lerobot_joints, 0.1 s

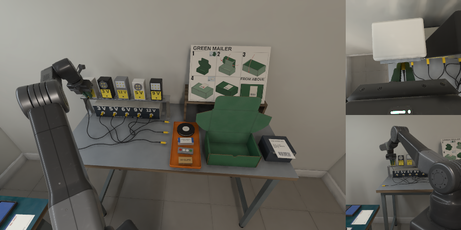R joints 16 68 24 -14 68 38, 812 -331 175, 25 -31 -92, -77 -63 0, 11. Torso joints 443. Base. Head -47 39. Camera -109 -63 696, 53 -57 -63, -73 -68 0
{"j1.pos": 15.8, "j2.pos": 68.1, "j3.pos": 24.5, "j4.pos": -14.4, "j5.pos": 68.2, "j6.pos": 37.9, "grip.pos": 10, "t1.pos": 442.8, "forward.pos": 0.0, "left.pos": 0.0, "turn_left.pos": 0.0, "pan.pos": -46.8, "tilt.pos": 38.8}

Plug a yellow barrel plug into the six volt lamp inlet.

{"j1.pos": 15.6, "j2.pos": 67.5, "j3.pos": 25.7, "j4.pos": -15.0, "j5.pos": 67.0, "j6.pos": 38.4, "grip.pos": 31, "t1.pos": 442.8, "forward.pos": 0.2, "left.pos": -0.2, "turn_left.pos": 0.0, "pan.pos": -46.7, "tilt.pos": 38.7}
